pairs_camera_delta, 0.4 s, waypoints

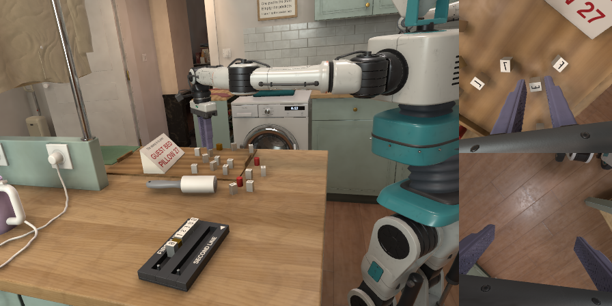R 718 -273 1352, 8 94 34, -89 22 -41, 128. L -85 -32 1222, 9 94 33, -52 -24 82, 30. Base. Camera 433, -8 -94 -34

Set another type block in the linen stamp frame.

R: position x=+0 y=+0 z=+0 | L: position x=+2 y=+19 z=+6 | base forward=+0 left=+0 turn_left=+0.0
